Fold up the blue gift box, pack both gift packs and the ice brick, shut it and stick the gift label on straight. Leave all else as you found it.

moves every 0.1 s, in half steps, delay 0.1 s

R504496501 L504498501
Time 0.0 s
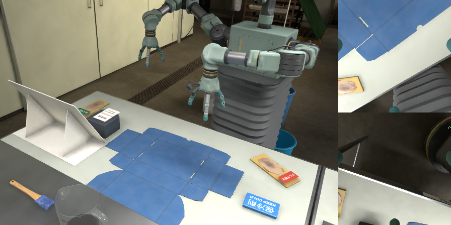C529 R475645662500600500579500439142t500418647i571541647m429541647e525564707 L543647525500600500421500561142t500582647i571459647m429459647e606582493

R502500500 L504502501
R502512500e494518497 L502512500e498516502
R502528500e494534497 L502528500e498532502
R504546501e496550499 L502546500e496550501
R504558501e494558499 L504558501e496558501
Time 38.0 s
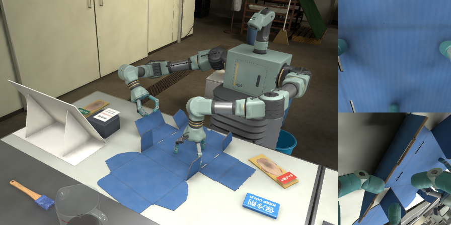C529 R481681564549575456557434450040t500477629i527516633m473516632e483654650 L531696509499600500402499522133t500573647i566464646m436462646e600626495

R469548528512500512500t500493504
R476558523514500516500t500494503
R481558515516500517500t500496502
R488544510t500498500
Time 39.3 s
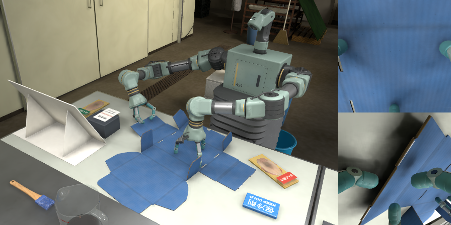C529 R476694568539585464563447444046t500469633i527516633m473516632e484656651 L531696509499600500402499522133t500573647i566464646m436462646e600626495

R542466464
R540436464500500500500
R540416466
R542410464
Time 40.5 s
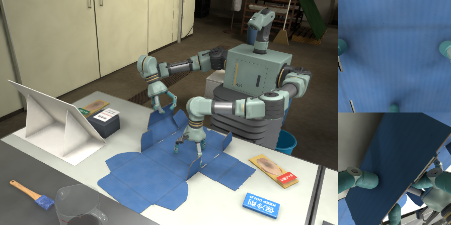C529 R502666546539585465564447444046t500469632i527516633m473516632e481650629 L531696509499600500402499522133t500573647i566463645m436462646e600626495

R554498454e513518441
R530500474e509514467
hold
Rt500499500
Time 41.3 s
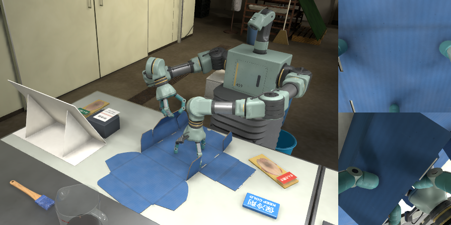C529 R510665538539585465564447444047t500469633i527516633m473516633e483652618 L531696509499600500402499522133t500573647i566463645m436462646e600626495

R430480560507500507500t500470514i519511511m481511511
R416476574510500512500t500463505i520512505m478513505
R425466567514500516500t500466497i521512502m479512502
R441450552519500523500t500483496
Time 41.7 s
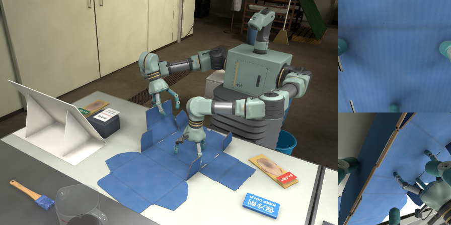C529 R499663548536588468566452442106t500432648i550529646m449529647e480647626 L531696509499600500402499522133t500572647i566463645m436462646e600626495

R479452531520496525500t500500499m493504500
R520470515517492523500t500507501
R552494504511486518500t500507501
R569508501506482515500
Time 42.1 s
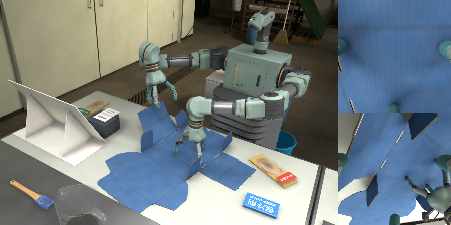C529 R496656554524594478573467440125t500427646i560535647m439535647e478635628 L531696509499600500402499522133t500573647i566463645m436462646e600626495

R573512499504482513500
R575512498504482513500
R575512498506482511500
R575512498506482511500
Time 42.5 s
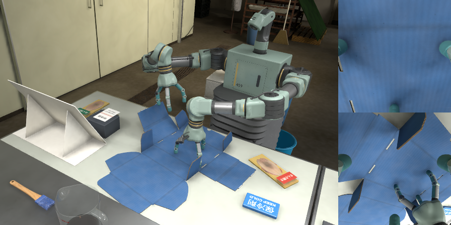C529 R507659554519597483581475447124t500430646i560535647m439535647e479635624 L531696509499600500402499522133t500573647i566463645m436462646e600626495

R575512500506482511500
R575514500504480513500
R573518499506480511500
R571526497506480511500
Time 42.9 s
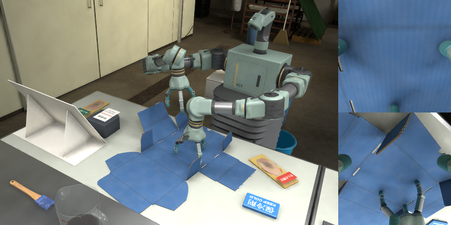C529 R520661554513598488588483456124t500430646i560535647m439535647e480634616 L531696509499600500402499522133t500573647i566463646m436462646e600626495

R565534496506482511500
R558544493506482511500
R552552494507482509500
R548556491507482509500
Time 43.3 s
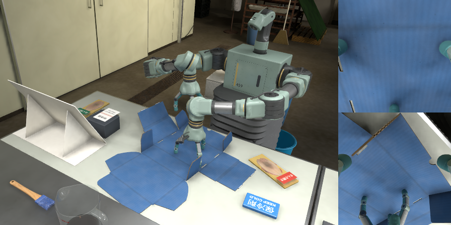C529 R530667554507599493593490465124t500430646i560535647m439535647e482635607 L531696509499600500402499522133t500573647i566463646m436462646e600626495

R544560493509480509500
R538562492508480511500
R527566494507482509500
R519568495505486507500e518542478
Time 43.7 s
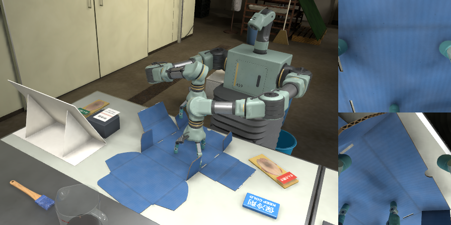C529 R537678553502600498597497475124t500430646i560535647m439535647e486639599 L531696509499600500402499522133t500573647i566463646m436462646e600626495

R511572496e511550496
R505572495502496502500e510552502
R494552489
R481516479
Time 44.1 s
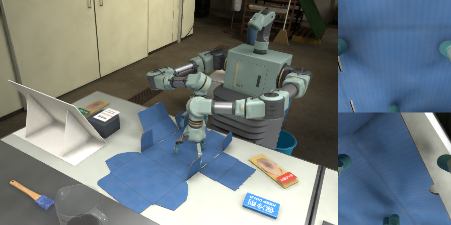C529 R538690552500600500598500480124t500430646i560535647m439535647e488646597 L531696509499600500402499522133t500573647i566463646m436462646e600626495

R473482467
R468464461
R466462458502500498500
R461468453503500496500
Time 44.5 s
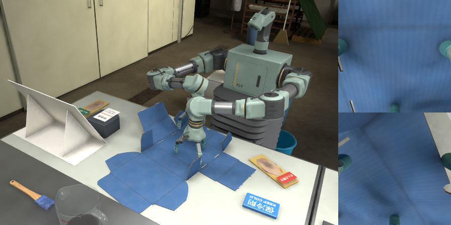C529 R534688547500600500598500480128t500430646i566538645m439535647e488646597 L531696509499600500402499522133t500573647i566463646m436462646e600626495

R461484453503500496500i493496502
R464508458502500498500i489494504
R473532467i484491505
R481554477i478487507
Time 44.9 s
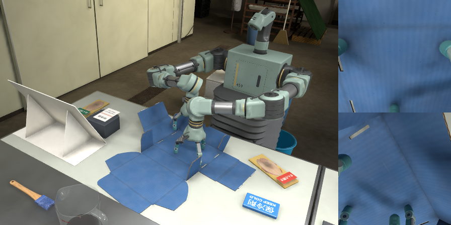C529 R529686541503600503598498481135t500430646i575544641m439535647e488642595 L531696509499600500402499521133t500573647i566464646m436462646e599626496

R490558486i476486507
R495550493498500502500i478487507
R499540496i484491504
R498534498
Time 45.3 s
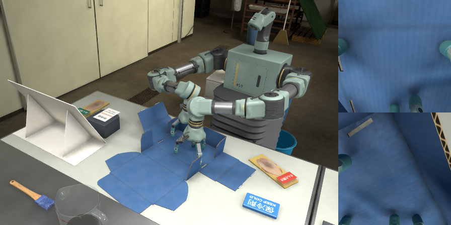C529 R527694539503600503598498481121t500430647i556533647m439535647e489646595 L531696509499600500402499521133t500573647i566464646m436462646e599626496

R498534498i494496502
R498534500i498499502
R498538500i501500501m499500500
Ri503502500
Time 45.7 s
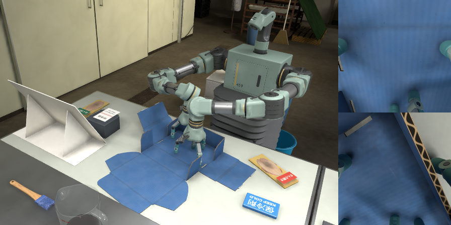C529 R527696539501600501598499480117t500430646i552530649m440535646e489648596 L531696509499600500402499521133t500573647i566464646m436463646e599626496

R498536500i504502499
Rt500499501i505503499
Ri505503499m498500501
Ri504503499
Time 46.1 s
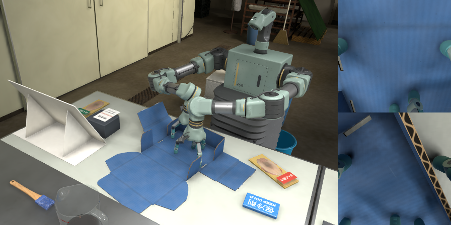C529 R527696539500600499598500480121t500430646i557533648m440536646e489648596 L531696509499600500402499521133t500573647i566464646m436463646e599626496

Ri503502499m497500501
Ri502502499
hold
Rt500499500m496499501
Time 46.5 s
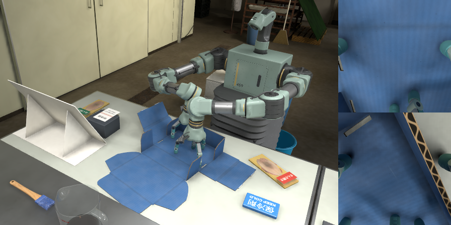C529 R527696539500600499598500480125t500430647i562536646m440536646e489648596 L531696509499600500402499521133t500573647i566464646m436463646e599626496

L506520501t500494501i489503503m508505502
L506494501t500488501i483507503m514509503
L509460497t500483502i476511504m521512504
Ri498499501m495499500 L514420488i478510503m519511503
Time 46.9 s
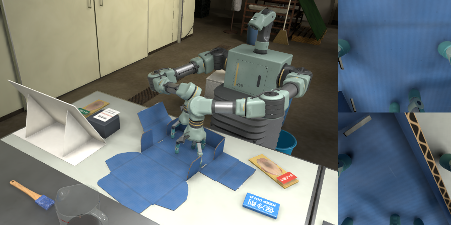C529 R527696539500600499598500480125t500430646i562536646m440535647e489648597 L532695509500600500402500521118t500567648i559467647m442467648e599626496

Rt500499501 L518388478501498506500t500490500i486507500m513508500
Ri498498501 L519382471507498519500t500492499i491505498m509505498e560450465
Ri497498501m494499500 L512412474506498523500t500508498i503498498m495497497e560472465
L507454481t500502498i501499498m499499498
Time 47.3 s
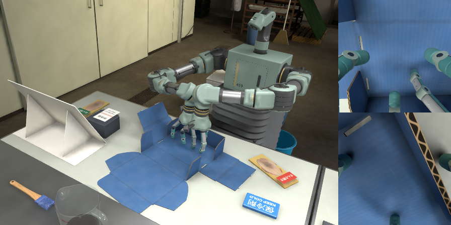C529 R527696539500600499598500480125t500430647i562536646m440535647e489648596 L534678506494600502402494520080t500552648i539477648m460477648e605617493

Lt500494499
Lt500494500i492505499m509505499
Rm493500499 Li500501500m501501500
R498500500500500500500 Lt500497500i499501500m502501500
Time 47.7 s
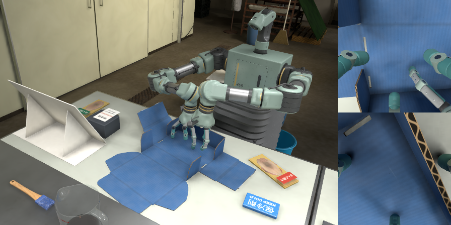C529 R527696539500600499598500480124t500429647i561535647m440535647e489648597 L535674504489599503403488520079t500552647i538478646m461477647e610615490

Rt500499500 Lt500490499i494504499m507504499
Lt500485498i486508497m514508497
Rm503500500 Lt500485497i485509496m515509496
Rm505500500 Lt500490498i490506497
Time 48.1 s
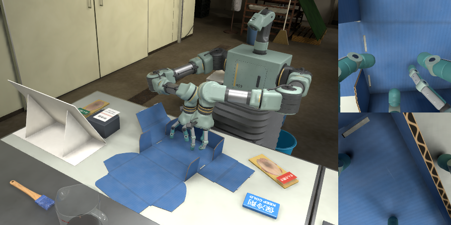C529 R526696538499600498598501480128t500428647i561535647m434535646e488648596 L534675504489599503403489520057t500540646i530483645m470483645e610615489

Rt500501500 Lt500510502i513492503m487492503
R504506503503500496500i499500500 L504494503500500502500i517490504m483490504
R503522505507502493500 L504488501501500504500
R503532507509502491500t500502500 L505470493506500515500t500504500
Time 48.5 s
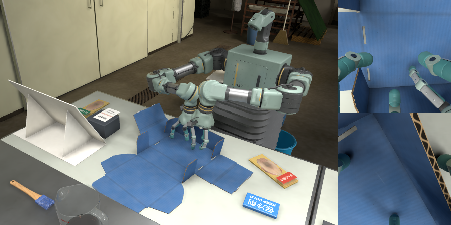C529 R527696539500600499598500480125t500428646i560535647m439535646e488648597 L535674504488599503403488520073t500546647i538478647m462478647e610615489

Rm500501501 L504446474511498534500
R503532509t500503501i501500500 L499432453516498551500
Rt500504502 L495430439521496562500
L489444427522496566500
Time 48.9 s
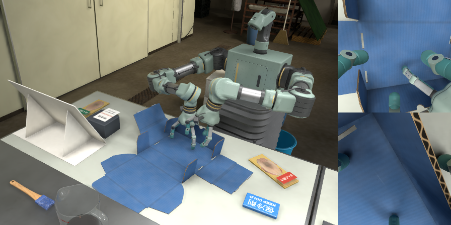C529 R527696539500600499598500480126t500427646i561535647m438534646e488648597 L534665500469595509407468518080t500548647i541476647m459476647e619616485

Rt500505502 L482470422522496568500
Rm501502501 L478498424522498568500
Rt500506502 L477522428524498567500
L478536432524498567500
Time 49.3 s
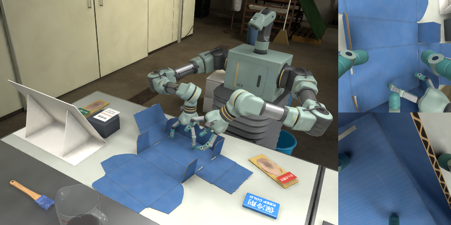C529 R527696539500600499598500480126t500427646i561535647m439534646e488648597 L530660488435574520427433510080t500548647i541476647m459476647e635630479

Rt500507502i499500500m500502501 L478546436524498567500
L479552440522496566500
Rm500502502 L478556446522496566500
Rt500507502 L475566464519496558500
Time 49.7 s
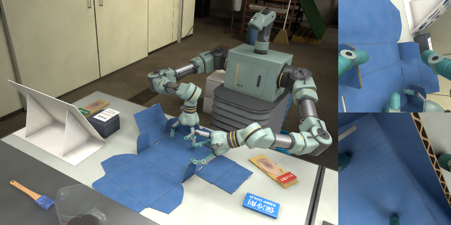C529 R527696539499600498598500480126t500428646i561535646m439535646e488648597 L526667478413541527457410498080t500548647i541476647m459476647e643653481

Rt500508502 L466580497514498541500
Rm500502501 L466576523508498524500
L479550531
Rt500509502 L498522526
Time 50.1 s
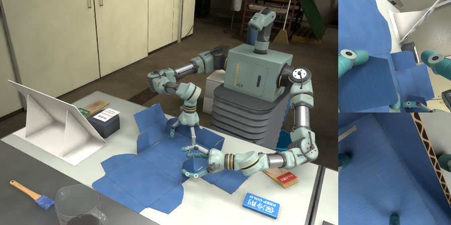C529 R527696539500600498598500480125t500428646i561535646m439535647e488648597 L521678477406517528479403490080t500548647i542477647m459476647e640673490

Rm500502500 L509506520
L517494521502504498500i496497499
Rt500509502 L525472524505512497500i494498499
Rm499502500 L534454532507520495500i490495499
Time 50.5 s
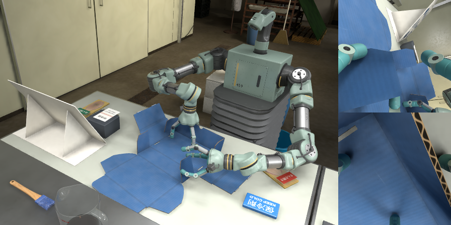C529 R527696539499600498598500480125t500428646i561536646m439536647e488648597 L522679480406516529481402491084t500548647i550480647m459476647e641677492

Rt500509502 L540446541509524493500i487494499
L547450548507528495500i484494499
L554460555500534498500i482495499
Rt500510502 L559474560494538501500i481495499
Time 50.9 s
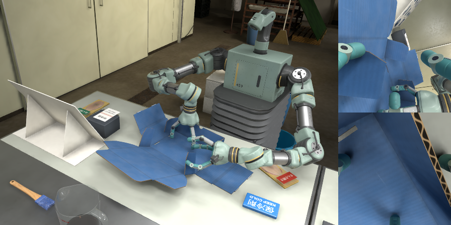C529 R527696539499600498598500480126t500428646i561536646m439536646e488648597 L529670486410516541478403491084t500548647i550479646m459476647e645673489

R505532507 L561486562489538504500i482494499
Rm499501501 L561498564487534504500
L559510564485530504500i489493500
L555518561485524506500i504500501
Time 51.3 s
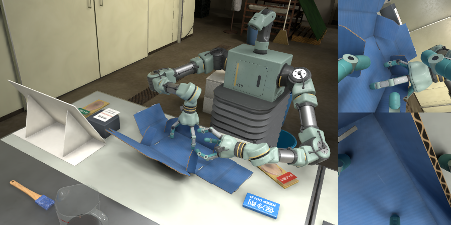C529 R527696539499600498598500480126t500428646i561536646m439536647e488648597 L539668496420517557480402502076t500548647i533474645m459476647e650671487

Rt500511503 L552528559483522505500i509503501
Ri499499501 L543530547487516506500i509503501
Rm499501500 L526522530491510503500
L510516514m499495499
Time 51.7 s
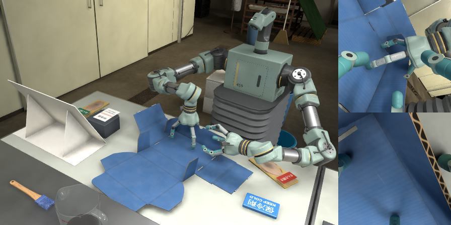C529 R527696539499600498598500480125t500428647i561535647m439535647e488648597 L548672505426520564484402512077t500548647i540476647m458482647e656672488

Rt500512502 L501512506498502502500
L498510502m498493499
Lm499489500
Lm499488500
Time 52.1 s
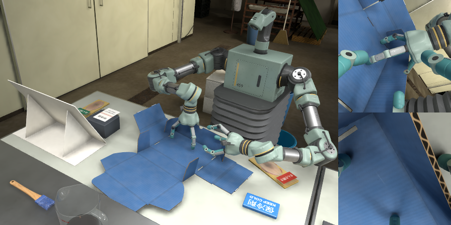C529 R527696539499600499598501480125t500429647i561535647m439536646e488648597 L549672506427521565484402513078t500548647i541476647m458484646e657672488

Rm499501501 Lm499487500
Rt500512501 L496502501m498489500
Rt500513501 L496478501m499488500
L495450493m500488500
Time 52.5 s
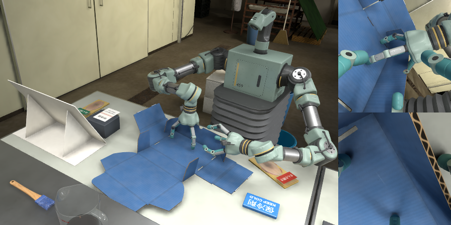C529 R527696539499600499598500480125t500429646i561535647m439536646e488648597 L549672506427521565483402513080t500548647i541476647m456479646e657672488

L493428465500492502500m501490500
Ri500499500m498500501 L484422433502486498500m501501500
Rt500513502 L458448408505476495500m501506500
L427478397509468493500m501507500
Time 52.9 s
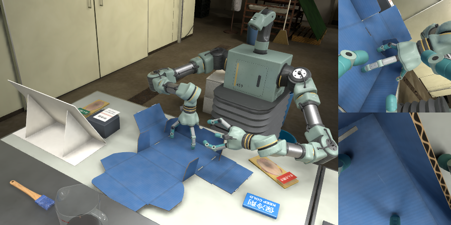C529 R527696539500600498598500480125t500429646i561535647m439536647e488648597 L547661500424521562483402512082t500548647i541476647m457470646e656667485

L408504392511462494500
L402520391515460494500
Rm498499500 L408540392515460496500
Ri500500499 L413560407516462499500
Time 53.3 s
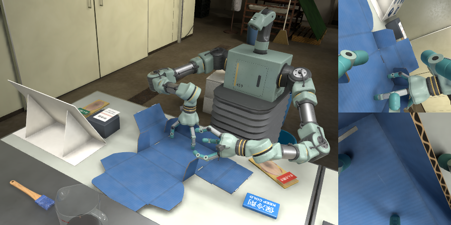C529 R527696539500600498598500480125t500429646i561535647m439536647e488648597 L532662481414520547478403501080t500548647i541476647m458475646e646664484

L423584451512470502500
Rt500514503 L434594498508480501500
Ri499500500 L460572522
L488536524502494500500
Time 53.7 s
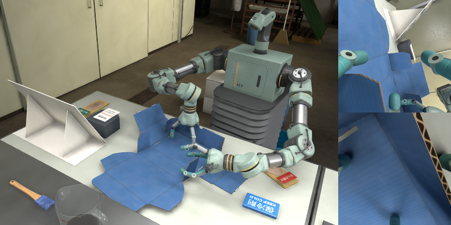C529 R527696539499600499598500480126t500429646i562535646m439536646e488648597 L519675473408517534479403491080t500548647i541476647m458476646e634669489

Ri499499501 L507510519
Rm498498501 L516498517502500500500
L521480521502508498500
Rt500515503i499499501 L528462527504516499500
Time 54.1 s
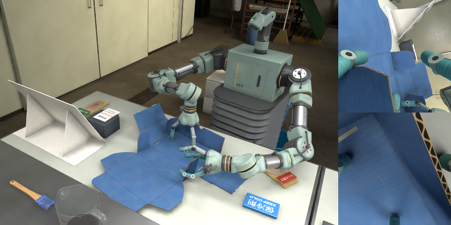C529 R527696539499600499598501480126t500429647i561535646m439536646e488648597 L520677477407517533479403490080t500548647i541476647m458476646e636673491

L537454534505522497500
L542456541502526498500
Rt500515502 L550466544496532501500
L553476549491534505500
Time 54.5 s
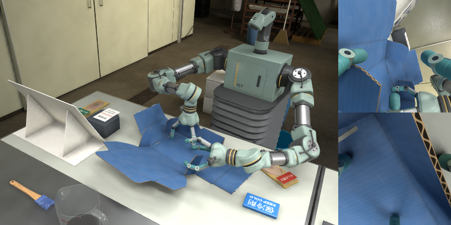C529 R527696539499600499598501480126t500429647i561535647m439536646e488648597 L526670483412517544477403491082t500548647i544476647m458476646e640670488

L557486551489534506500i496499500
L556496555487530506500
L554508557487526506500i494498500
L554518557487522506500
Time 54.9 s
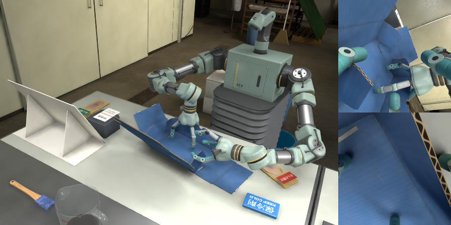C529 R527696539499600499598501480126t500429647i561535647m439536646e488648597 L536668491421518559480402503082t500548647i545478647m458476646e644668487

Rm499498501 L550528554487518506500i493497499
L545534548487516506500i493496499
L529526533
L515522519i496495500
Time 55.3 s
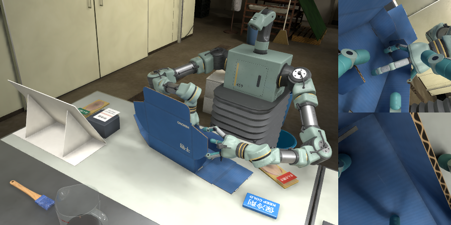C529 R527696539499600499598501480125t500429647i561535647m439536646e488648597 L544671500427520565485402514078t500548647i540479646m458477646e651670487

L503510507500502500500i498493501
Rm499497501
Li499493501
Li500493500
